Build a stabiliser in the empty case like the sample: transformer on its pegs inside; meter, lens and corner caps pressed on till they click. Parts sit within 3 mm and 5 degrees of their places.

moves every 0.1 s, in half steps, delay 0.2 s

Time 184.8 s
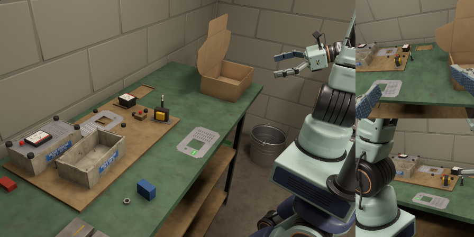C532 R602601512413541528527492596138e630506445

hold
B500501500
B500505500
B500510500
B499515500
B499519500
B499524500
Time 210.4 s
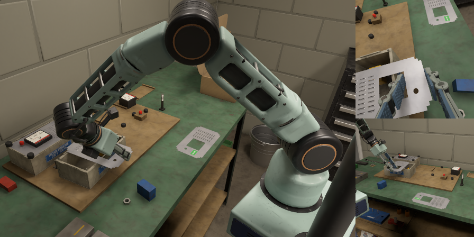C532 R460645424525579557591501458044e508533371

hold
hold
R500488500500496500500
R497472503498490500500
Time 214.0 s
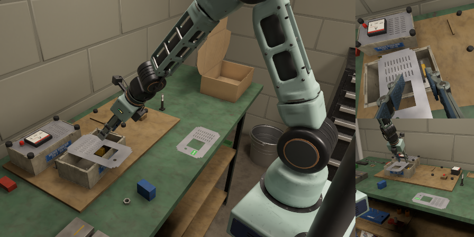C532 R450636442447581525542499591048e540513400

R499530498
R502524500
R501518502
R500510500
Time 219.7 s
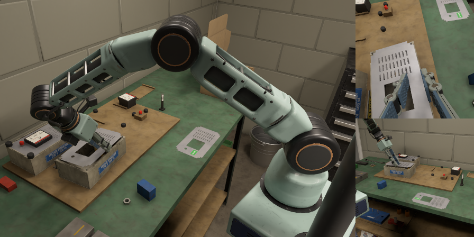C532 R446643430527582551591495459028e502542383

R496506501
hold
R498506500
hold
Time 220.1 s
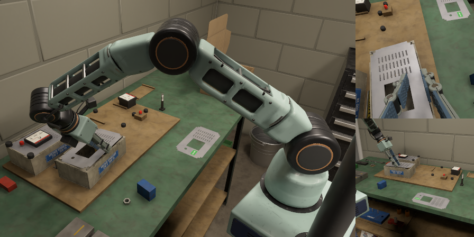C532 R445644430528582551591495459028e501543384

hold
R496508499500500502500
R495510497499500504500
hold
R493512496500500502510
hold
R495512497
hold
R500508498
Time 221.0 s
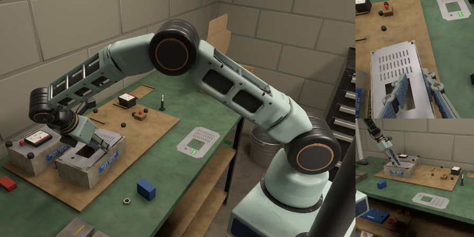C532 R444644430528581551591495459037e501544383

R503488507500496502500
R505470524502492500500
R513462558506484499500
R521474587511474498500
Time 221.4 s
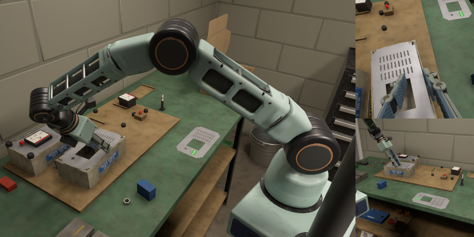C532 R444643431527581551591495460038e502543384

R522486602513468499500
R521492603513468499539
R519498603513468499500
R517502605512468501500
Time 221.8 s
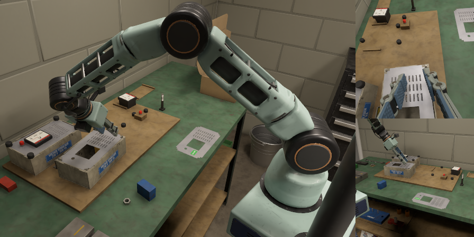C532 R448637448518577561597497476038e507535387

R513504602510470502500
R515506604508470502500
R512508606508470502500
R508508607508468502500
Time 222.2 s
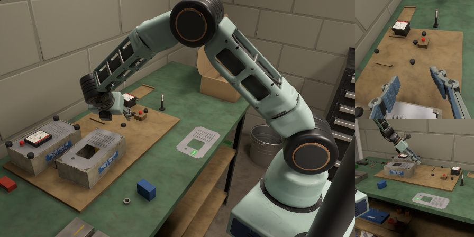C532 R452637470502572570600498499075e512531392

R505510604505468503500e501512533
R503512603503468503500e498518534
R498512598501468502500e495526540
R494510597500466502500e490534541
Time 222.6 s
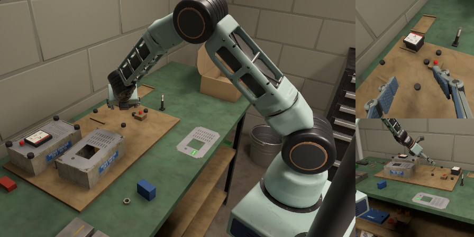C532 R455639494485568572597498523077e514532400

R491512582498468501500e512526562
R490512570496470501500e539518587
R487506567498472501500e549516591
R484504568498470500500e544530586
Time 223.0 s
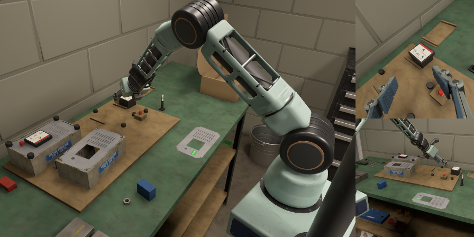C532 R455643513468569565589498546077e514538411

R481506572496464499500e535544580
R482508568496464501500e530552575
R487506565498464501500e529558568
R492502554500470502500
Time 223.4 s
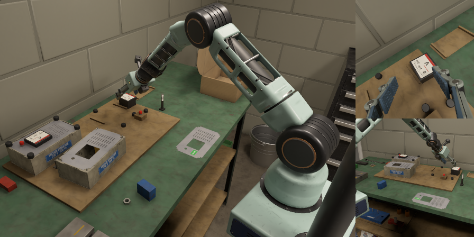C532 R452645528455571554576499565077e522545428

R495500540501478504500
R495500521501488504500
R498500508
hold
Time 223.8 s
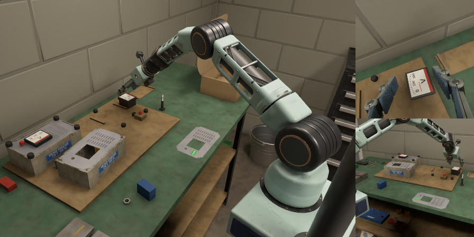C532 R451646539444572541559500581077e527557441

hold
hold
R500514500
R502528499500502498500
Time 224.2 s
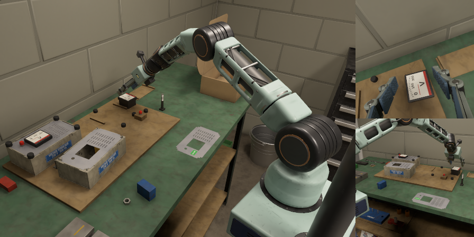C532 R451646540443571540558500582077e528558442

R502534500
R498528500
R500522500
R500516500
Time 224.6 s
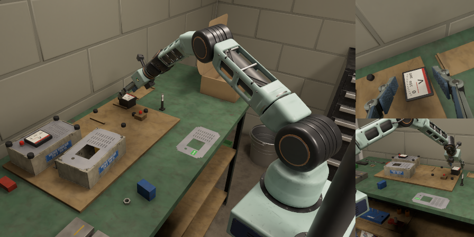C532 R451651540443572541559500581077e527560442

R500510500
hold
hold
hold
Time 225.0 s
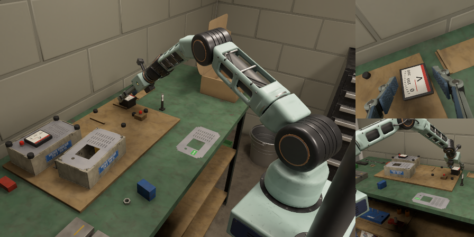C532 R451655540444572541559500581077e527562444

hold
R500500500500500500460
R500500500500500500460
R500500500500500500460
R500500500500500500460
R500500500500500500490
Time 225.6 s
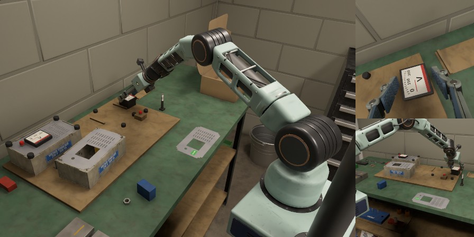C532 R451654540444572541559500581067e527562444

R500500500500500500490
R500500500500500500490
hold
R499488496
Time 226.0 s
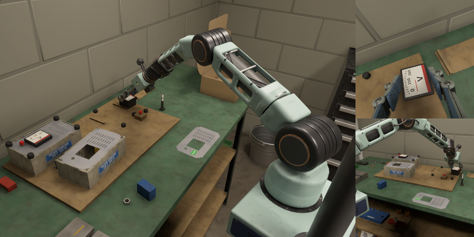C532 R451654540443572541559500581058e527562444

R498462489502504500500
R494440472503512503500
R487432448504524507500
R486438429506532508500
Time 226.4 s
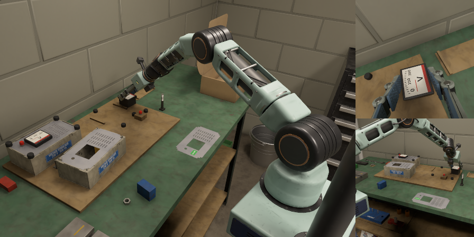C532 R451651539444571542560500580058e527559442

R486446421507534506500
R488454417507534504500
R486458409505534503500
R485462404505534503500
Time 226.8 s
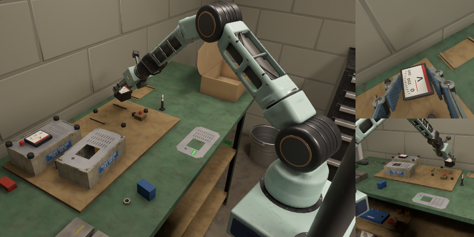C532 R448637526451566557575500566058e528541431

R485466404505534503500
R485472404503534503500
R484476402502532500500
R484480400500532498500
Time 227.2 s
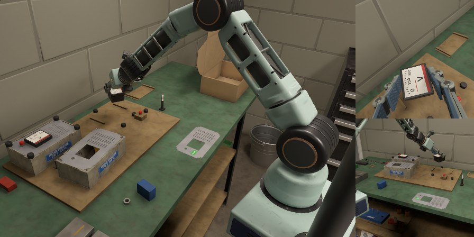C532 R444628505465561571590500544058e524530415

R483482395500532500500
R485488398498532500500
R485494396496532499500
R483500395494532499500
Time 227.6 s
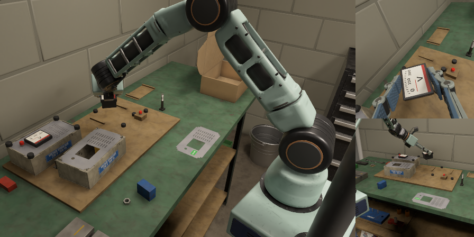C532 R441623483483561578598500522058e519529404

R483508395492532500500
R485514396490532500500
R487520398489534502500
R487526405489534502500
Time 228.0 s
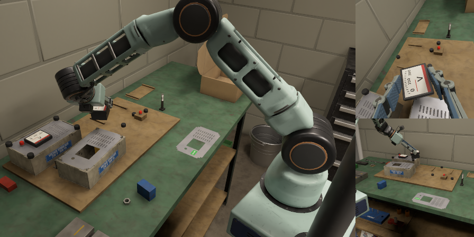C532 R438623460502564577600500498058e511533396

R486532409491534502500
R489532422493532503500
R492528439496526501500
R495518462498518501500
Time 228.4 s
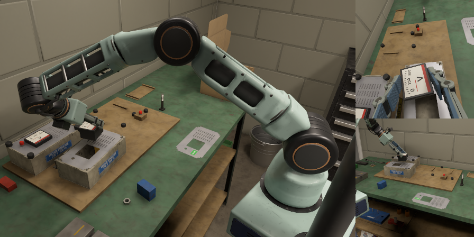C532 R435629438520570568596500472058e501544389

R497508485
R500500498
hold
hold
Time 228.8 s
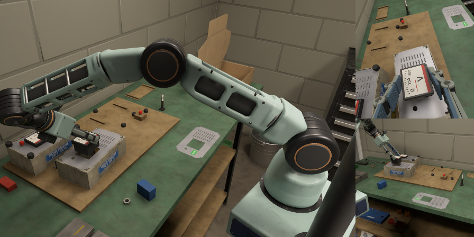C532 R433633429529572563591500458058e496553386

hold
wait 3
R500510502
R499520504502498500500
R500524502
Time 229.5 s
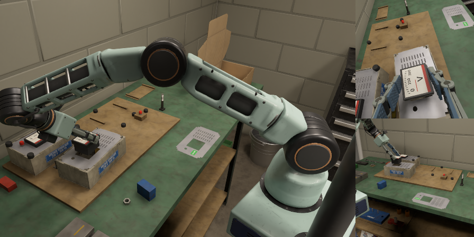C532 R434633429528572563591501459058e496552386

R500522500
R500528500
R500532500
R500528500
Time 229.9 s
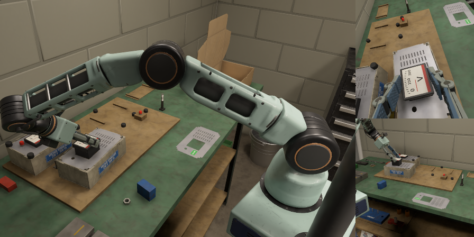C532 R433637429528571564591501460058e496554386

R500522500
R500512500
hold
hold
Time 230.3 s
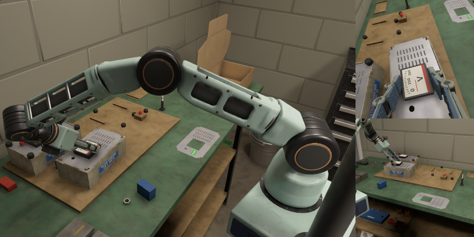C532 R433643430528571564591501460058e494558386

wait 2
R500514500
R500522500496500501500
R500530500493500503500
R500538500
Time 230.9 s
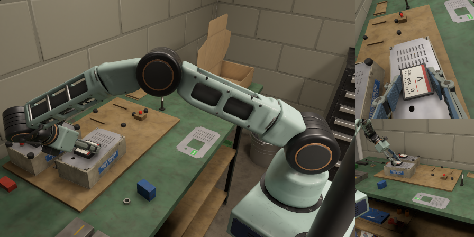C532 R433643430528571565591501460058e494558386

R500538500
hold
R500526500
R500516500496500501500
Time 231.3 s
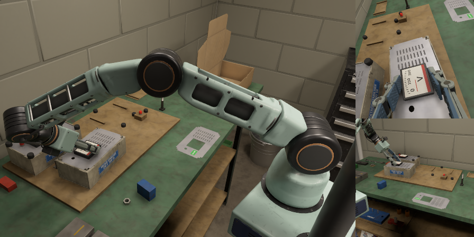C532 R433644429528571565591502459058e494559386

R500506500498500500500
R500496500
hold
R500496500
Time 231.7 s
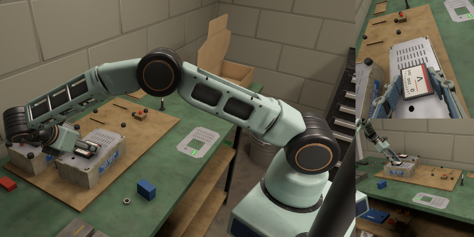C532 R433644429528571565591501459058e494558386

hold
hold
hold
R500498498
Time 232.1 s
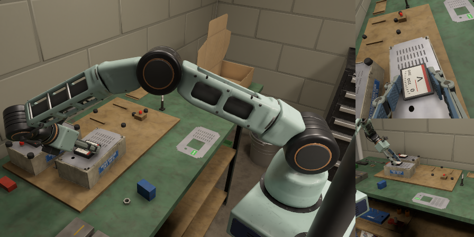C532 R433643429528572564591501459058e494557386

R501498496500500502500
hold
hold
R500504500
R500506500
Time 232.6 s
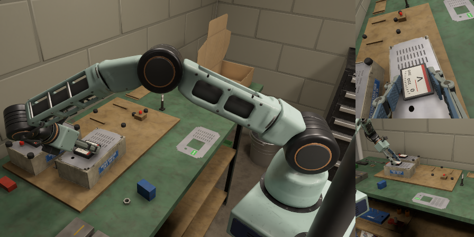C532 R434643429527572564591502459058e495556386

R500504500
hold
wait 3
R500500500500500500516
hold
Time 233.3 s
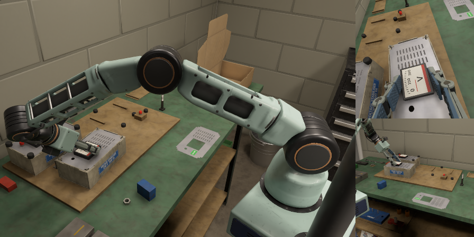C532 R433644429527572564591502459058e495557386

hold
hold
hold
hold
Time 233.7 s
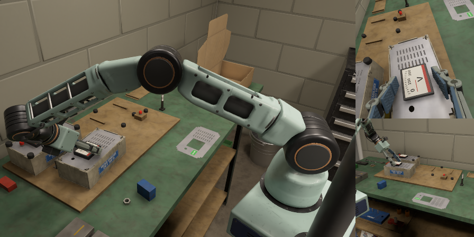C532 R433644429527572564591502459074e495557386

R501490504500498500500
R505470515500494500500
R515462542498486500500
R526470576498474501500
R535484596496468501460
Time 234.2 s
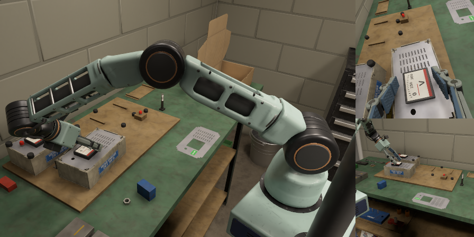C532 R434640431525572564593502463074e496554387

R537492599496468499500
R537496599496470499500
R537500599498472500500
R539502599498472500500
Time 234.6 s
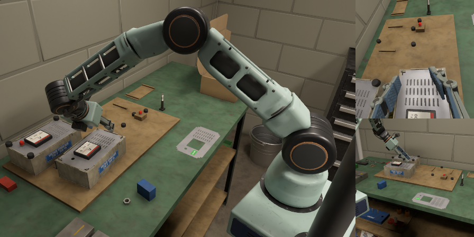C532 R442637452509574567599501485058e507539397

R539506599498474500500
R539510597498476501500
R541514596500474500500
R541514596500474500500
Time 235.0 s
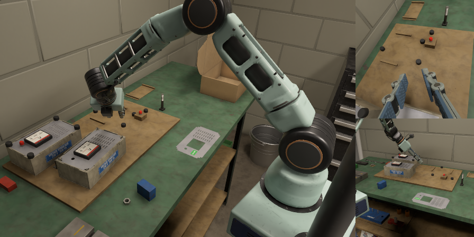C532 R450638474496575566600500506034e518531406

R543518596500474500500
R543522596500472500500
R544524594502470500500
R538522583502472500500
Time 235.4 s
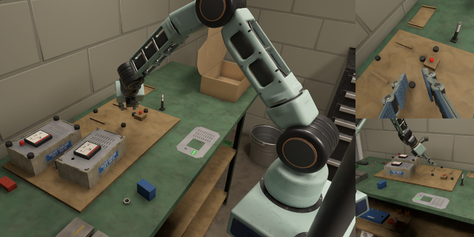C532 R460641495483575564597500526034e526529416

R530518565500476500500
R519510543500482500500
hold
R501500504
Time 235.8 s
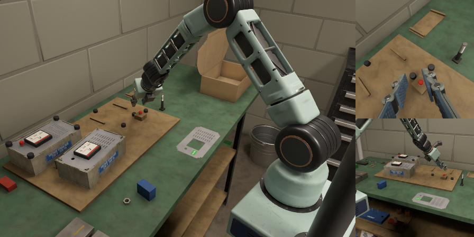C532 R468646512471575560590499544034e532532425

hold
hold
hold
hold
R498516500500500500497
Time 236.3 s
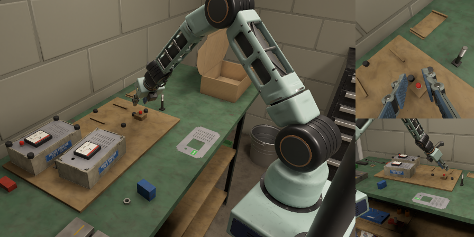C532 R468646513470575559589499546034e533532426

R500532500
R500538500
R500534500
R500526500
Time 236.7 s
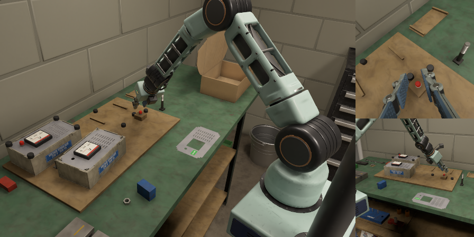C532 R468651513470575559589499546031e532534428

R500520500
R500510500
hold
hold
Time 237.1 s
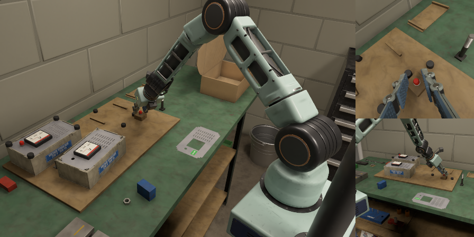C532 R468656513470575559589499546031e532538431

hold
hold
R500500500498500501469
hold
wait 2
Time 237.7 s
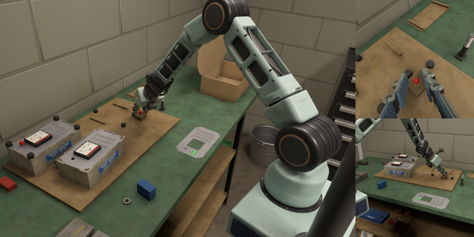C532 R468656513469575559589500546031e532538432

hold
hold
hold
hold
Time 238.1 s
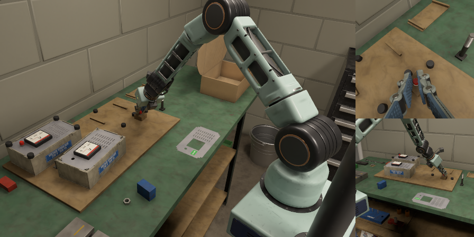C532 R468656513469575558589501546012e532538432

R500488500
R500464500
R492448482500492498500
R478446454499478498500
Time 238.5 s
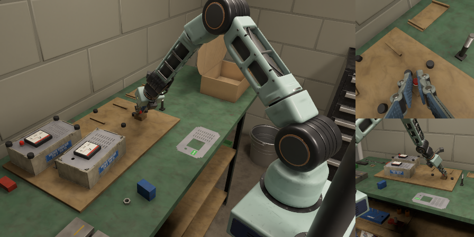C532 R468655513469575558589500546012e532537431

R467450437499468498500
R466460433498464500500
R467466431498462500500
R467468431498462500500
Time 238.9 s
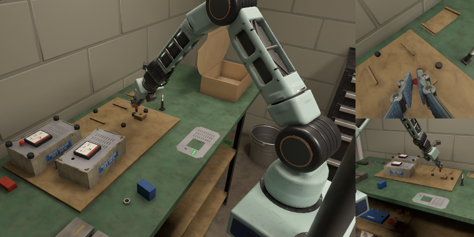C532 R464644505462576553581500558012e533529423

R465468428498462500500
R466470426499462498500
R464470426498462500500
R466476426498462500500
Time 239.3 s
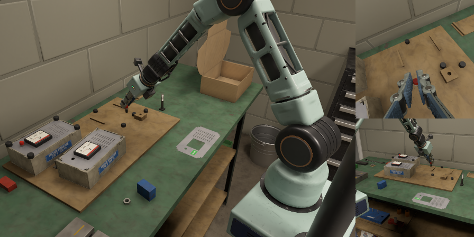C532 R456636489449576540561500579012e538522417

R469478429500462500500
R469478429500462500500
R471482432498464500500
R470484434498462500500
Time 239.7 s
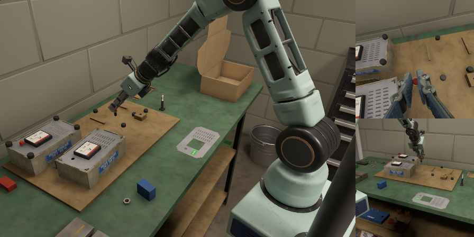C532 R449630473440577523536499593012e539518412

R473486438500462500500
R475490441500462502500
R476494443500462502500
R478498446500462502500
